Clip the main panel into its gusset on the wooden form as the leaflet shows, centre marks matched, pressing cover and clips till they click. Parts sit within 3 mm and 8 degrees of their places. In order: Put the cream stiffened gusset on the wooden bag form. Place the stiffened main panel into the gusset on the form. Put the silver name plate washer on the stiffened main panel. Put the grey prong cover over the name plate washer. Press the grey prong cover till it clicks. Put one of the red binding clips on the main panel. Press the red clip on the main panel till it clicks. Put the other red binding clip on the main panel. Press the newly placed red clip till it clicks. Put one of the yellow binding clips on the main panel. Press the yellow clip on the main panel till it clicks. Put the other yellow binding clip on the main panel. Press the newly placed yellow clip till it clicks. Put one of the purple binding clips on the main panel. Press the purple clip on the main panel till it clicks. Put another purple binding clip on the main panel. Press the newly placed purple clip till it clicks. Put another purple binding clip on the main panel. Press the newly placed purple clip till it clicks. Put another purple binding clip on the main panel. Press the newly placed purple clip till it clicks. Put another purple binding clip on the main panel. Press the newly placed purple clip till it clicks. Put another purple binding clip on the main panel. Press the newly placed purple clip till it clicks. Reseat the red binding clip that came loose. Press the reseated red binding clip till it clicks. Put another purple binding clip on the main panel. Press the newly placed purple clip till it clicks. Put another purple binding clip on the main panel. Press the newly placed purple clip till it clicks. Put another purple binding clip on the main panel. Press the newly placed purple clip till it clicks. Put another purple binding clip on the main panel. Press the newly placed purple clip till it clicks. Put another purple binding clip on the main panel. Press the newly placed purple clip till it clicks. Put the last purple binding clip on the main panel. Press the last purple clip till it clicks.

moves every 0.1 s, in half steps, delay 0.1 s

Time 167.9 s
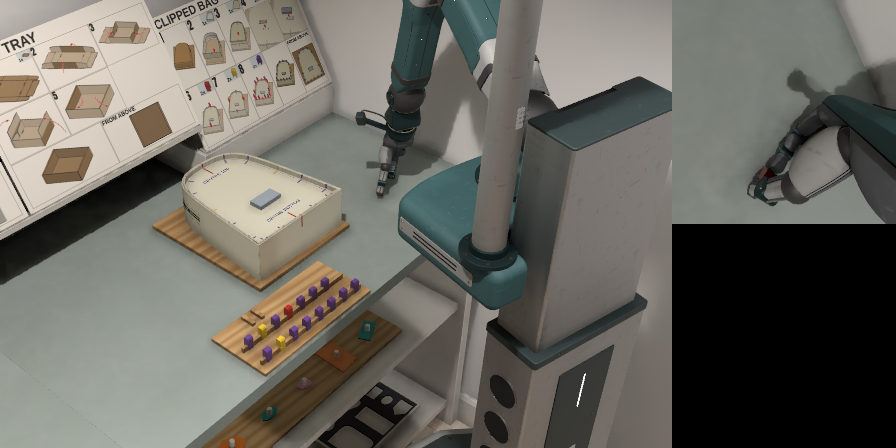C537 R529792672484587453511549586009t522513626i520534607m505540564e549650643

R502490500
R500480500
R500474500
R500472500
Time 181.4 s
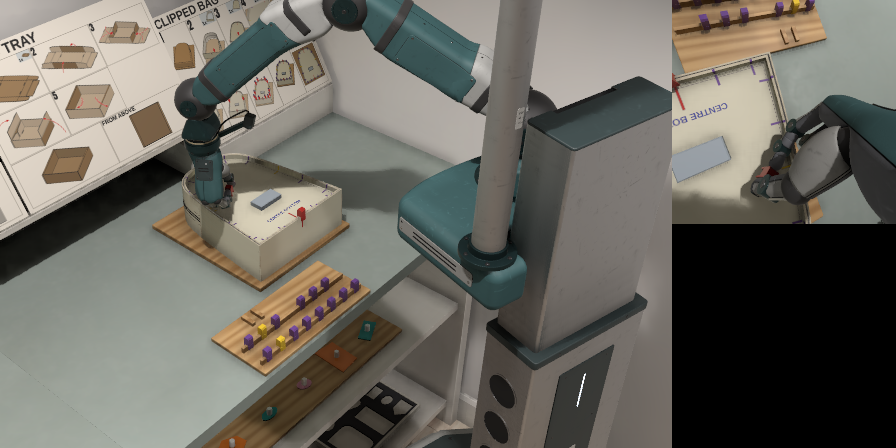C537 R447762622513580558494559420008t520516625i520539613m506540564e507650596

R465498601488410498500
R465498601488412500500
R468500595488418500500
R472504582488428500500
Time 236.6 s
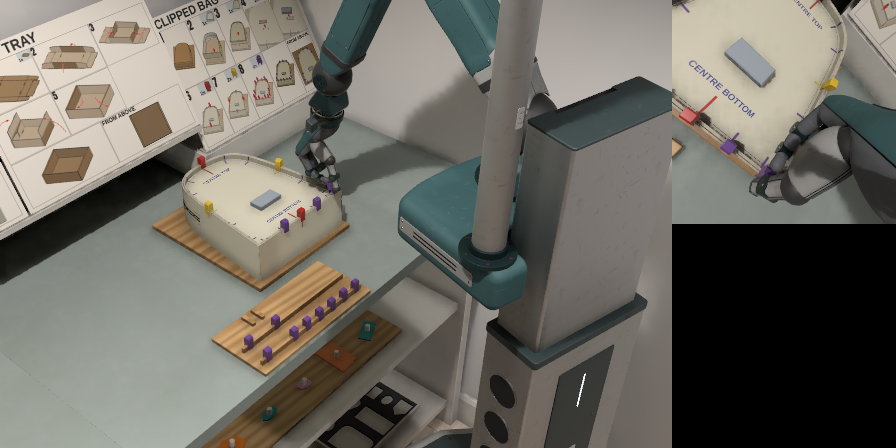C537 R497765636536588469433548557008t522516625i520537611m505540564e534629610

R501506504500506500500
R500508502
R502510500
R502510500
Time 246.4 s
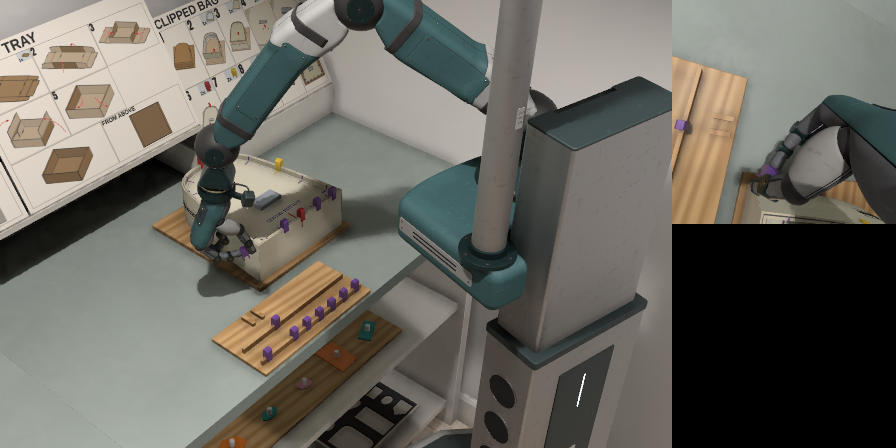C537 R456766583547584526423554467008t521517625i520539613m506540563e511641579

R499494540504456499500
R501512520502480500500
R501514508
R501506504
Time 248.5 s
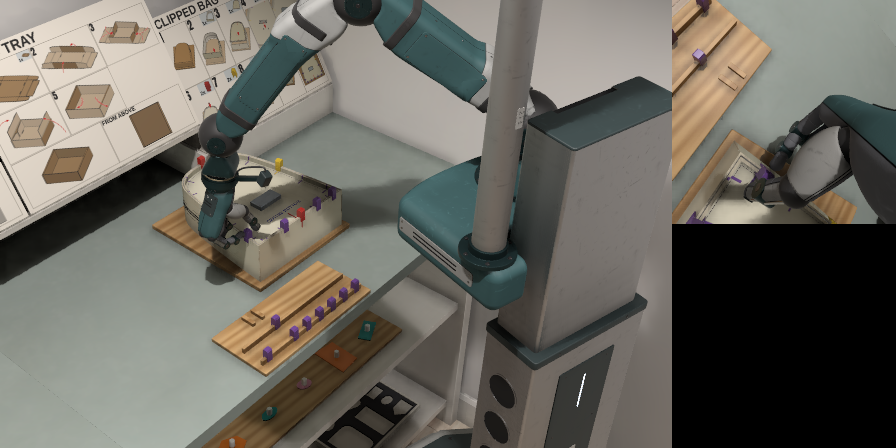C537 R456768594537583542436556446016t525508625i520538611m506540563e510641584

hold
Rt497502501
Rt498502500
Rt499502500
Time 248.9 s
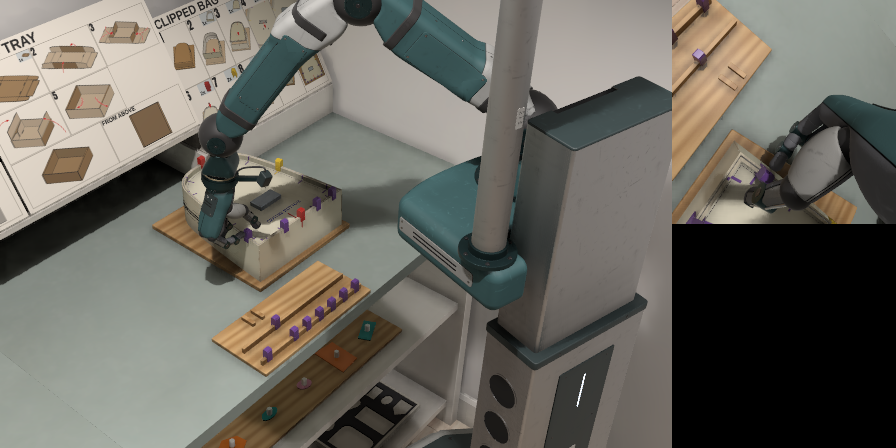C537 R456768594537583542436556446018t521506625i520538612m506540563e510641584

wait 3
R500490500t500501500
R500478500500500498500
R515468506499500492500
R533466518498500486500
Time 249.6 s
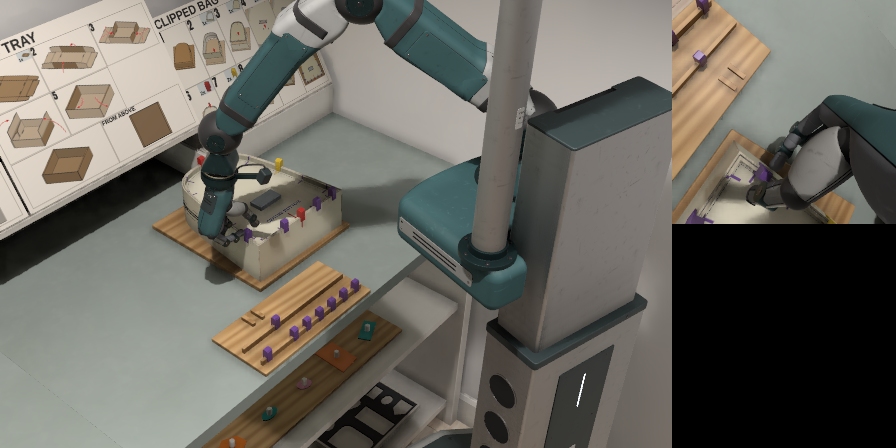C537 R456766594538583542437556446016t521508625i520538612m506540563e511640584

R550476528497498478500
R557490533497496476500
R544504525495498480500
R526512515498500488500
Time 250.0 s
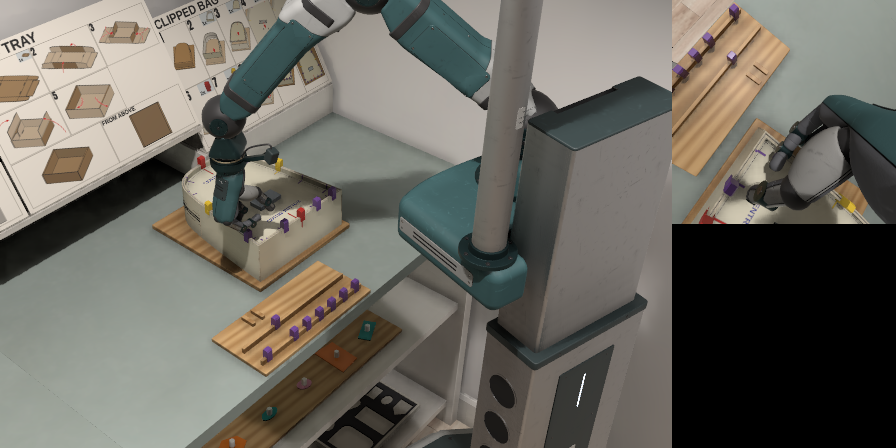C537 R464761598546579541444562445015t521508625i520538612m506540563e514638586

R511516505499500494500
R504516499
R500516500
R500516500
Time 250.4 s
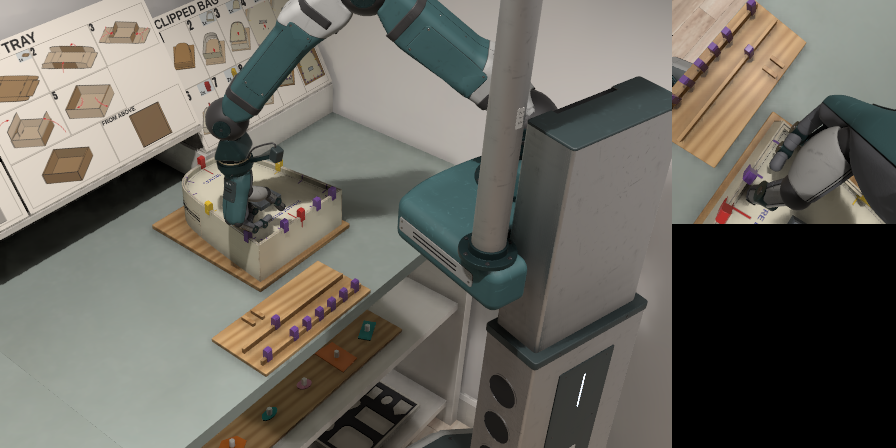C537 R469763601551576540449565443015t521508625i520538612m506540563e513639588

R502516500m500501502
R504520499m500503504
R504522499m499504507
R504526499m499504507
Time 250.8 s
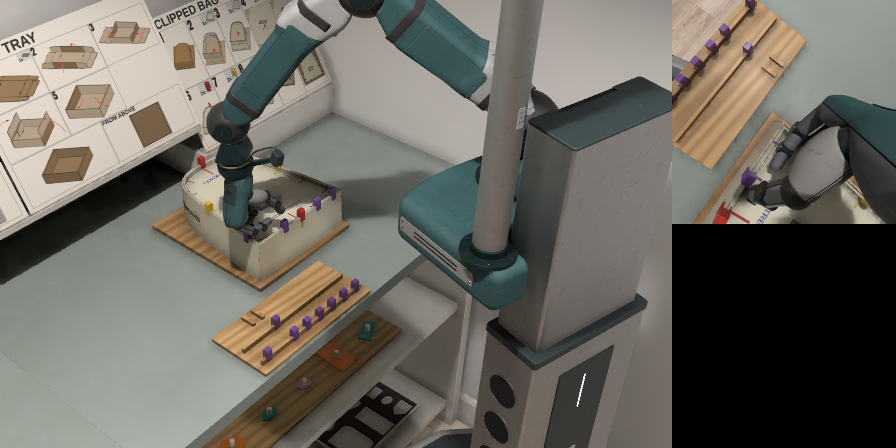C537 R469765601550576540448564443015t521508625i520538612m506539561e512640588

hold
R506526499m501504507
Rm502504507
Rm503504507
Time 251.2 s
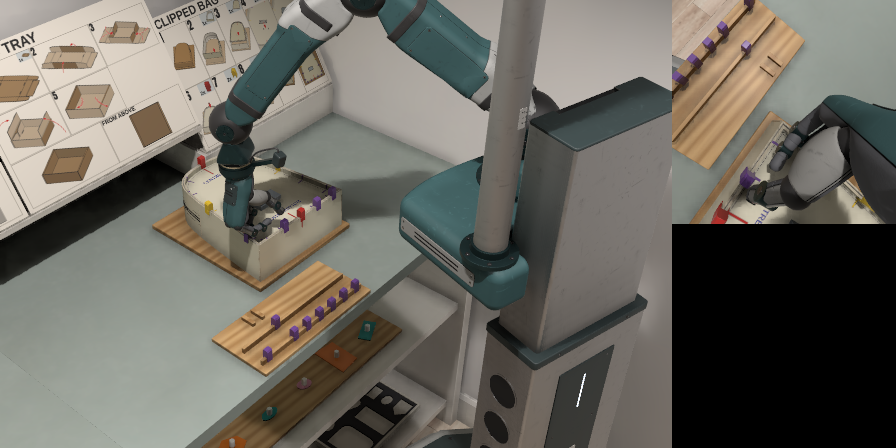C537 R469765601548577541447563444015t521508625i520538612m504539560e512640588

R506522499t500499500m501501502
R504512499
R506498497499500490500
R515482488497488492500m499500502
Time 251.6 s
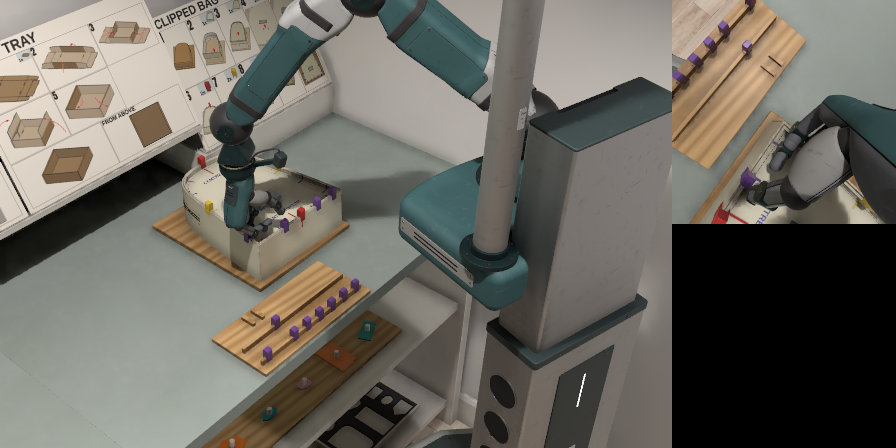C537 R469765601549577541447563443015t521508625i520538612m506538559e512640588

R527478474497472496500m499500503
R545494458496448499500m499501502
R564518447494428499500
R573534444492416499500m500502501
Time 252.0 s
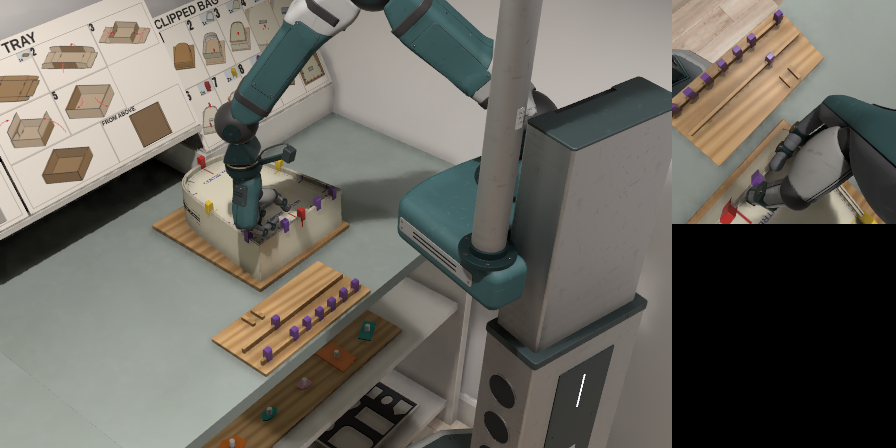C537 R474763597541577549462563433016t521508625i520538612m505539563e515636585

R578538445492412499500
R580538449492412497500
R581538453492412497500
R581538457492412499500
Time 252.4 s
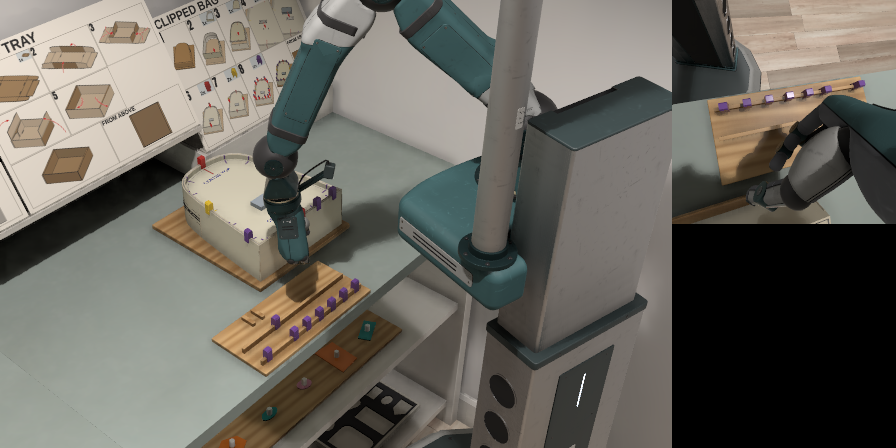C537 R486769587511579560503560420017t521508625i520538612m505541564e518633577

R580538461492412499500
R571536469492418497500
R557534476494432497500
R536530485496458499500
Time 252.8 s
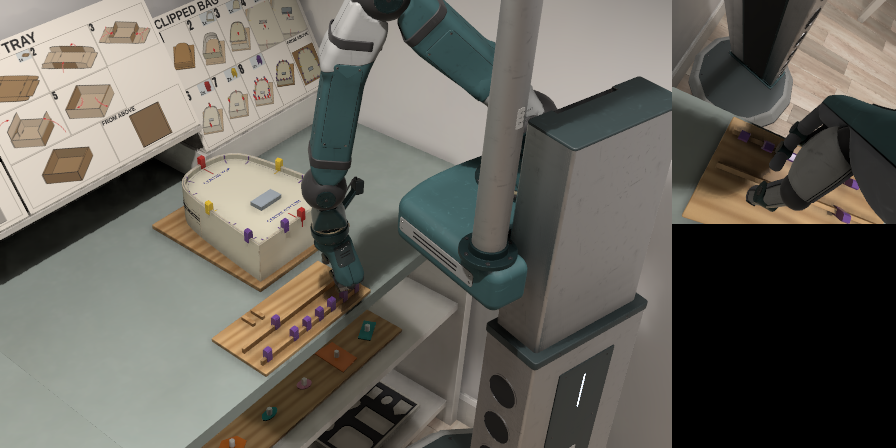C537 R502777577476583551551555434017t521508625i520538612m505541564e517633569

R517526494498480500500
R506516499
R500508502
hold
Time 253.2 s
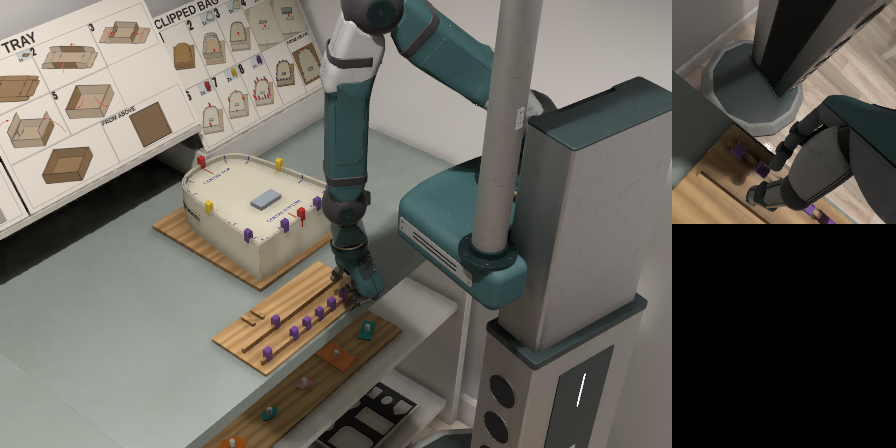C537 R508783574464584540568553449017t521508625i520538612m505541564e514637566

hold
R500510502
R501520504500500498500
R501526504
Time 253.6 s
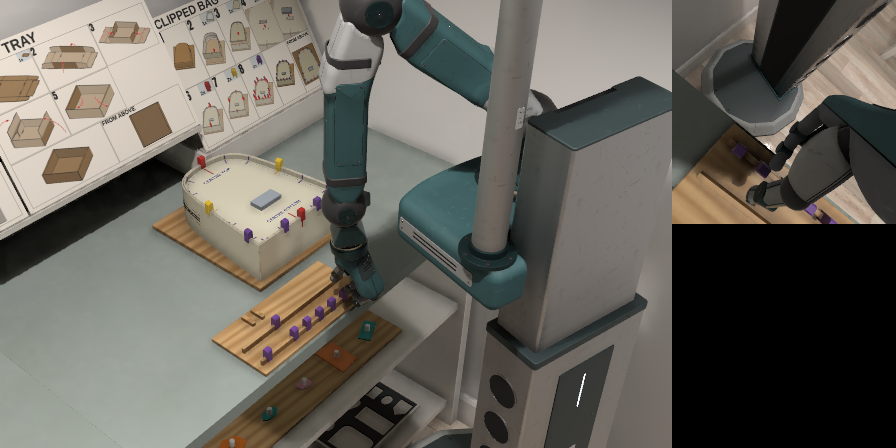C537 R508784574464584540568554449017t521508625i520538612m505541564e514638566

R500524502
R502516500
hold
R500500500
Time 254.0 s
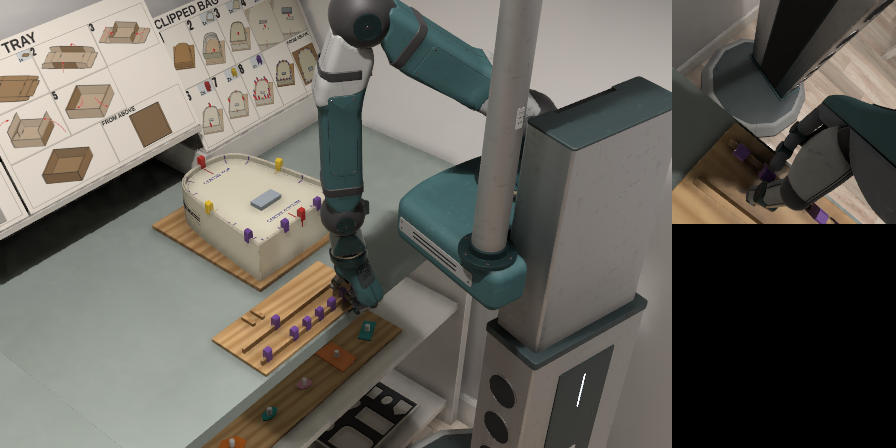C537 R508789574465584541568553449017t521508625i520538612m505541564e510642566

hold
Rt499510500
hold
Rt500509500
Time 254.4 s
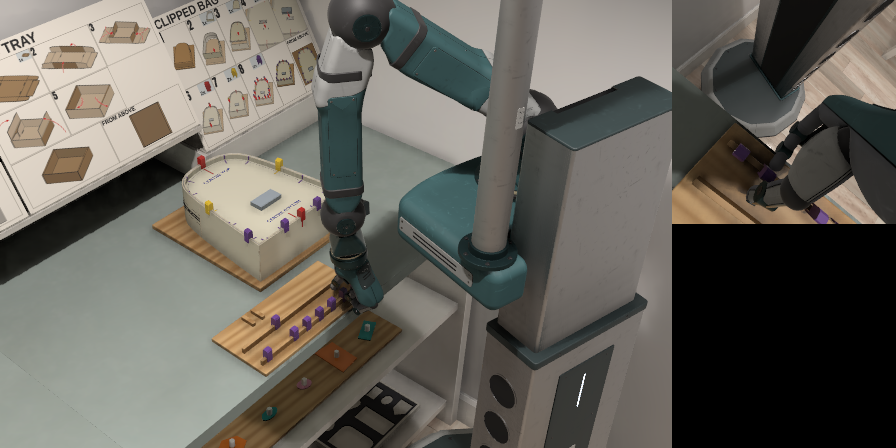C537 R508789574465584541568553449015t521509625i520538612m505541564e510642566

Rt500508500
Ri500500499
Rt501507500
Rt502506500
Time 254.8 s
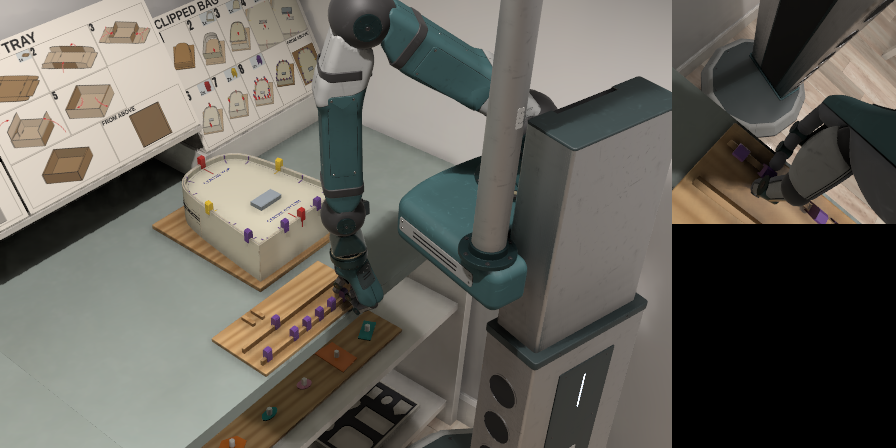C537 R508789574465584541568553449009t520516625i520539612m505541564e510642566

Rt502506500i500497498
hold
hold
hold
R500494502
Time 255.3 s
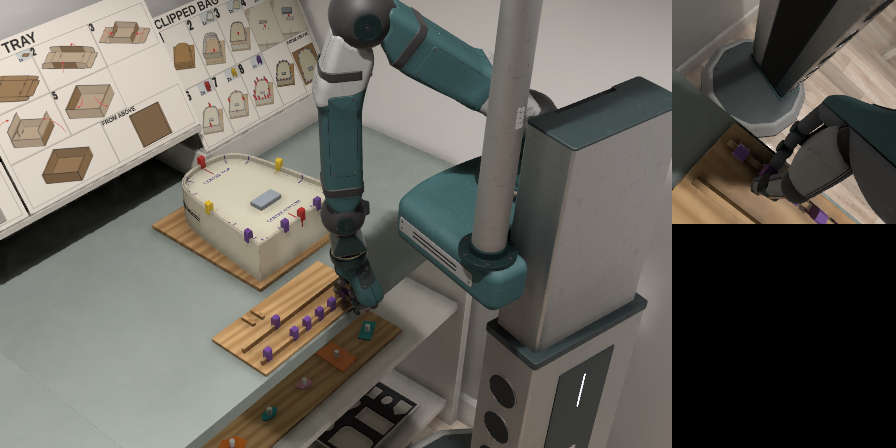C537 R508789574465584541568553449008t521517626i520539612m505541564e510642566

R500484502
R498472502
R494464503
R473460512
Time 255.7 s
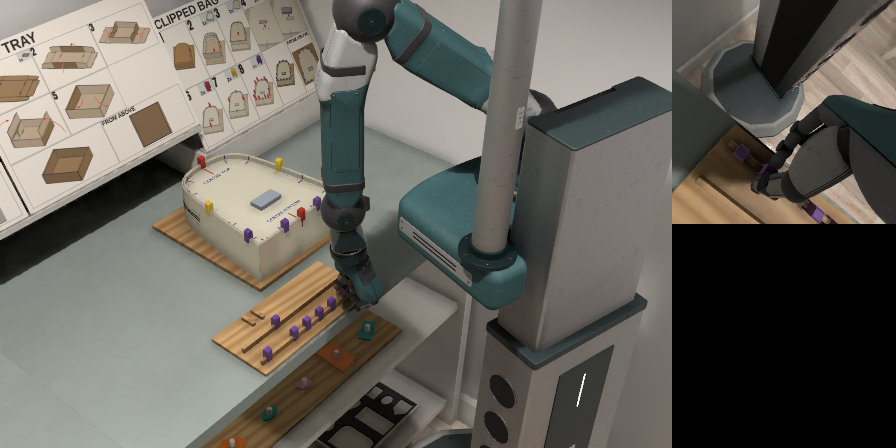C537 R508786574465584540568553449007t521518626i520540613m505541564e512639566

R449456523498500500500
R426450536
R413446542498500500500
R405444543498500500500
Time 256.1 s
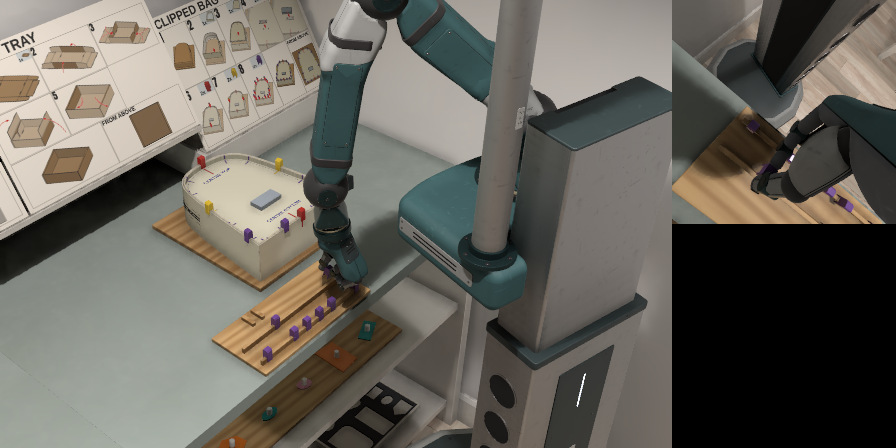C537 R500778578464585540568553449007t522518626i520540613m505541564e518632572

R407446542498500500500
R414450537
R428462532
R454488518
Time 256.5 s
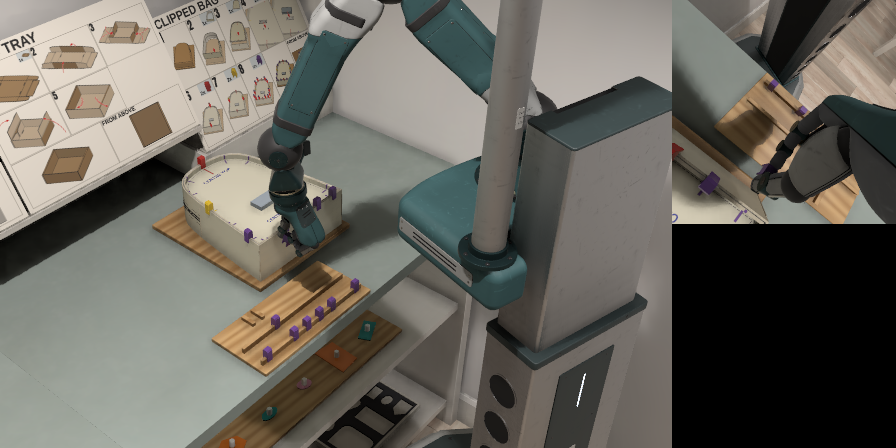C537 R479766589464585538568552448007t522518626i520540613m505541564e521630578

R477510507
R492512501
hold
hold
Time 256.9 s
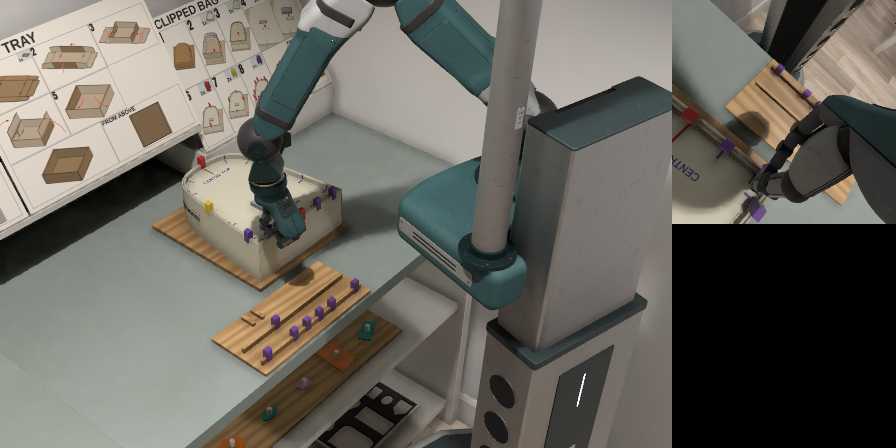C537 R473765591465585538568551448007t522518626i520540613m505541564e518632580

hold
hold
R500500502500498500500
R499500504500496500500
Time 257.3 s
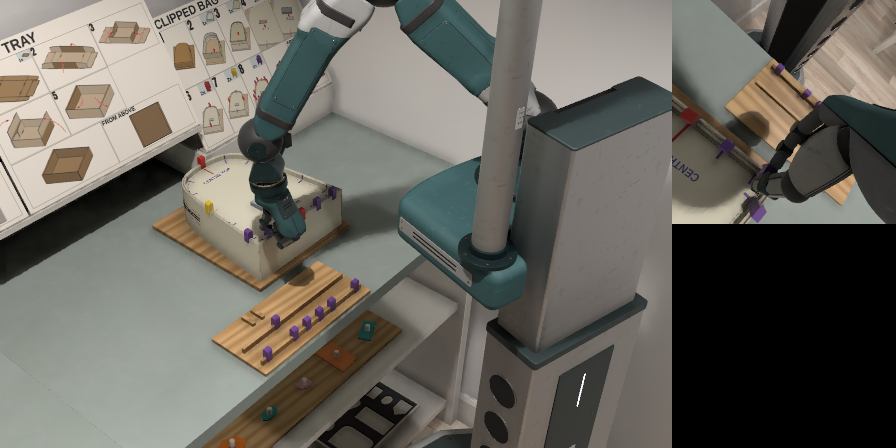C537 R473765591464585538568552448007t522518626i520540613m505541564e518632580

R497500506500496500500
R497502506500496500500
R497502506500496502500
R497500506500496502500
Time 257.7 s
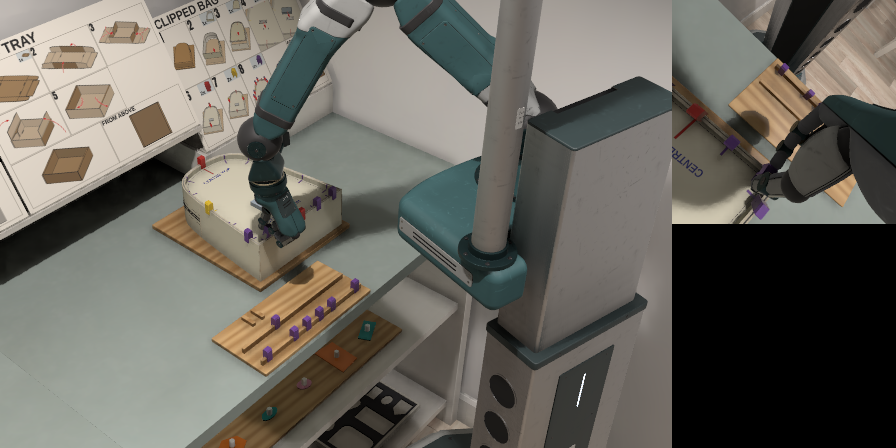C537 R472765592463585536570551450007t522518626i520540613m505541564e518632581

R499504504
R500508502
R500512500
R500514500
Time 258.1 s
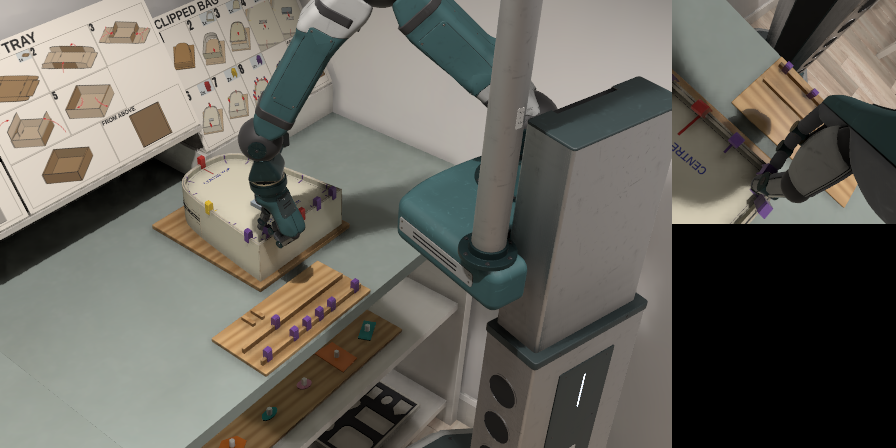C537 R472766593462585536570552451007t522518626i520540613m505541564e518633581

R500516500
R500514500
hold
hold
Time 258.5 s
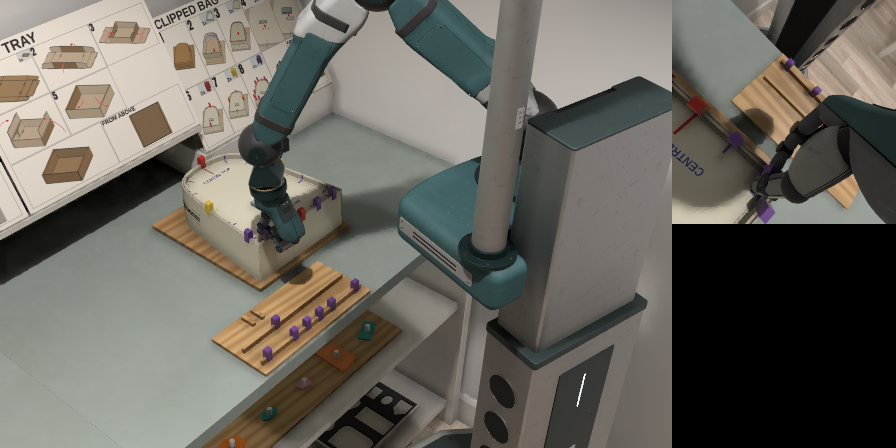C537 R472769593462585536570552451008t522517626i520538611m505541564e516634581

Rt498503499i500500501
Rt497503499
Rt498504499
R502498500500500498500t499506500i500500501
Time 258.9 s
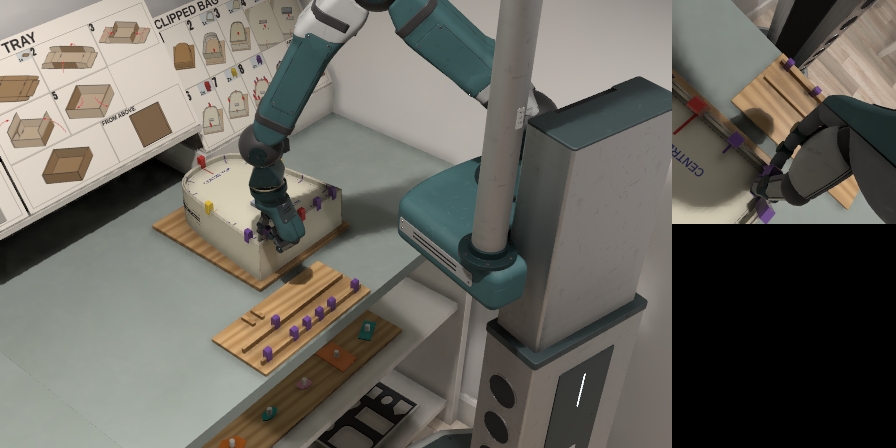C537 R472769593462585536570552451009t521516625i520538612m505541564e516634581

R502492498499502496500t500507500
R503490494501504492500t501505500i500500499
R505492489501506490500
R505498493501506492500
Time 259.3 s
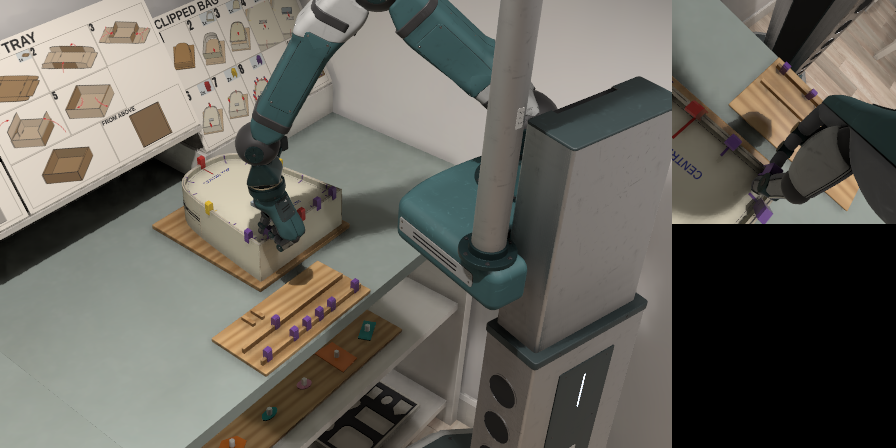C537 R473768592466587537571549449007t521518625i520540613m505541564e516634581

R502500498
hold
hold
R500500502
R498502502
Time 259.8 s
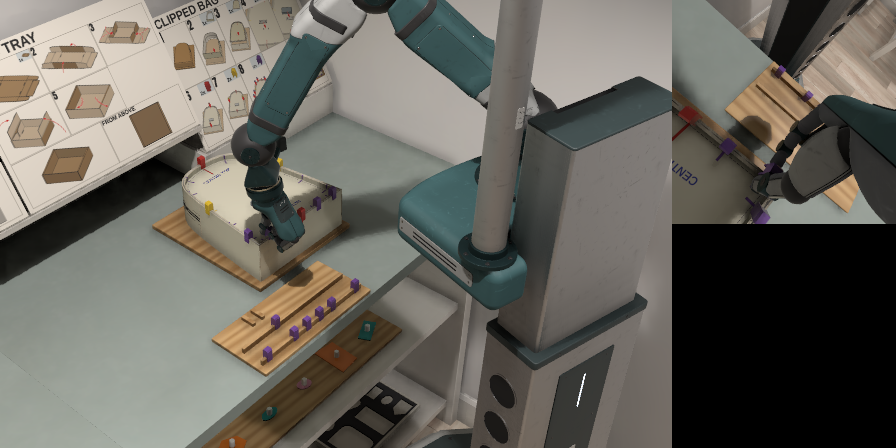C537 R473768591469587537571548448007t521518625i520540613m505541564e516635580

R498504502
R498506502
R498508502
R498508502
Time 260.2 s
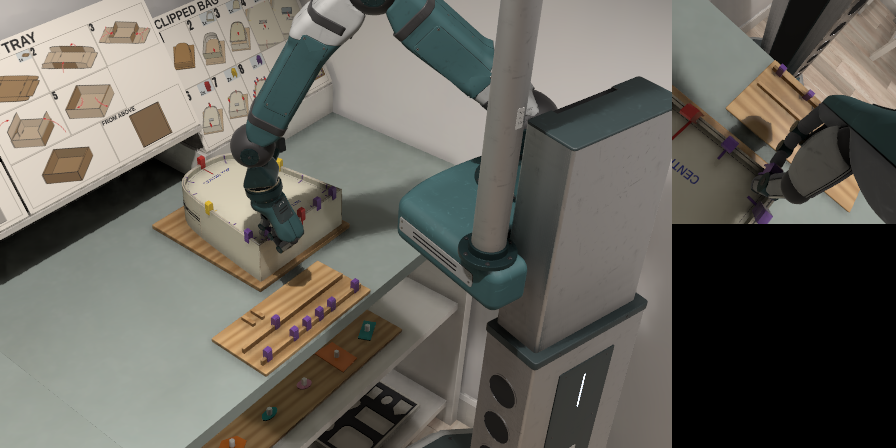C537 R473768592469587537571548448007t521518625i520540613m505541564e515635581

R500506502
hold
hold
hold
Rt503490500i500497499
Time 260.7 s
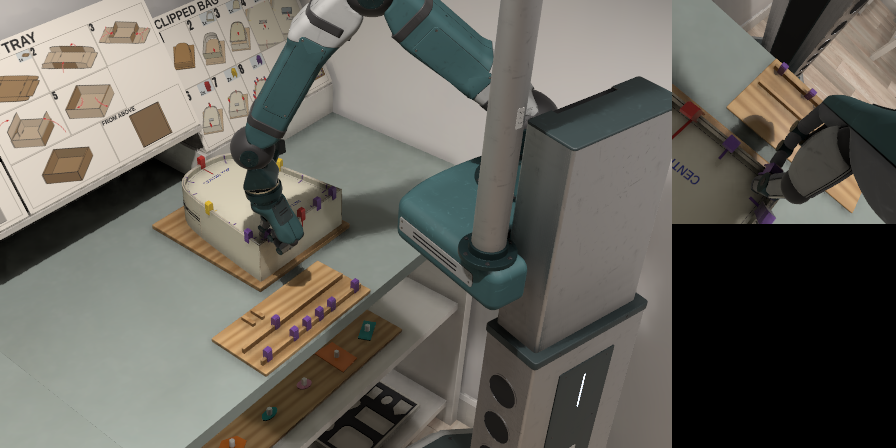C537 R473770592469587537571548448007t521518625i520540613m505541564e514636581

Rt504490500
Rt504490500i500497499
Rt500491499
Rt498496500i500501500
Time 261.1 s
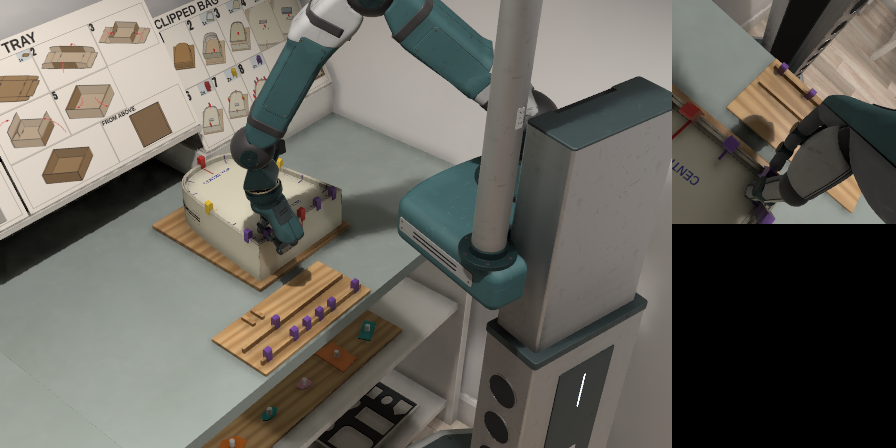C537 R473770592469587537571548448014t524510625i520537612m505541564e514636581

Rt497499500i500501500
Rt497502500
hold
hold
Rt499501500
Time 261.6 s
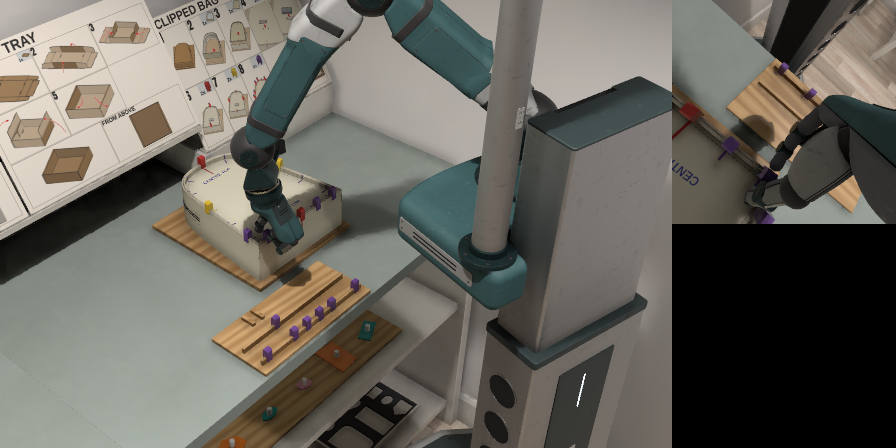C537 R472770592469587537571548448018t521507625i520538612m505541564e514636581

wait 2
R502488498t500502499
R502476500500500502500
R495464511501502506500
R485460524499502510500
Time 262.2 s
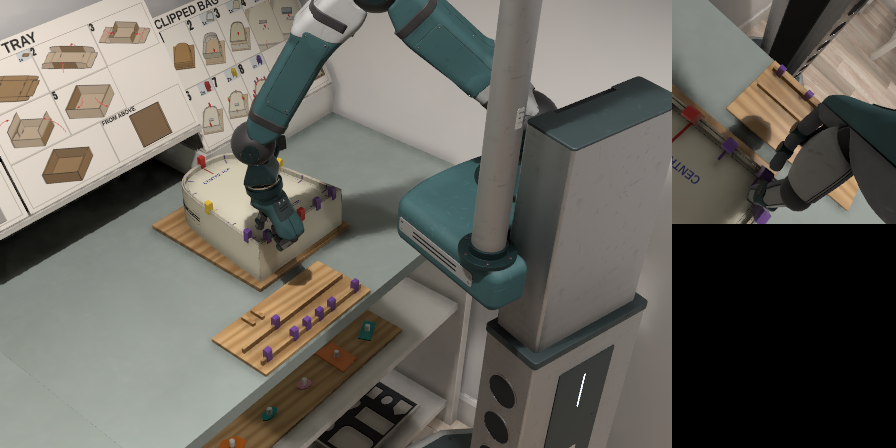C537 R473767592468587537571548448016t521509624i520538612m505541564e516635581

R471470542500500518500
R463488553501500524500
R470504544503500520500
R481512527502500512500
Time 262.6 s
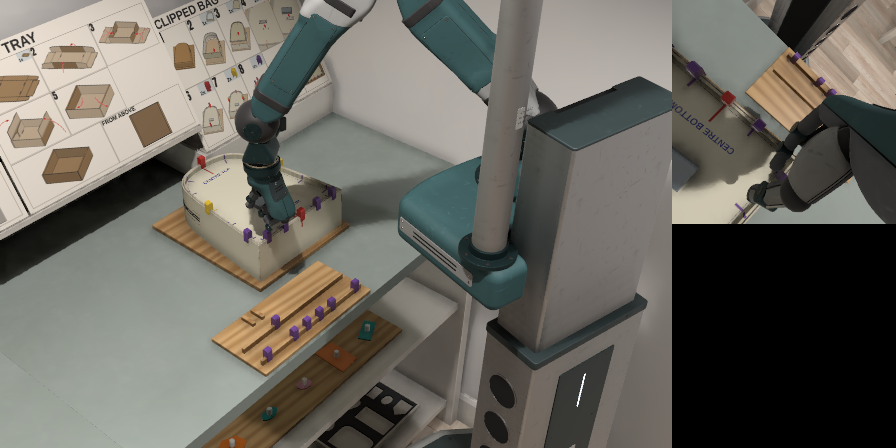C537 R467761600459583538564556448015t521509624i520538612m505541564e520631584

R491516511501500506500
R498516502
R500516500
R502516500
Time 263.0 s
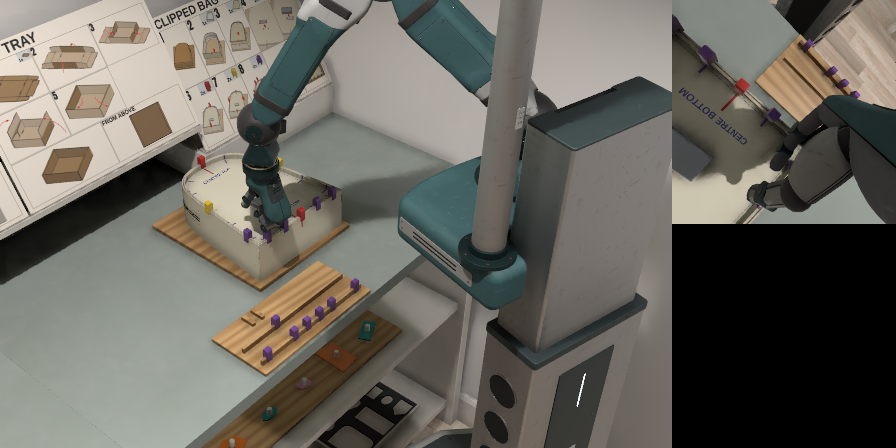C537 R464764604454580539561560448015t521509624i520538612m505541563e519633586

R502518500m500500502
R502522502m501501504
R500524502m501502507
R500526502
